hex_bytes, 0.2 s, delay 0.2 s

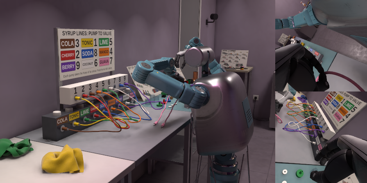R 308 232 2293, -15 98 -12, -88 -19 -44, 25, tips 15 27 124, 24 67 126, 7 67 125. L 251 354 1955, -4 99 16, -73 8 -68, 0, tips 17 -38 108, 19 -53 109, 6 -45 63. Base. Camera 520, 0 18 98, 100 0 0

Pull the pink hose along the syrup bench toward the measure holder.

800800800800800800BE48008008008008008008008008007BD6AD9B47CB82B80DFF0800800800800800800800800800800800800
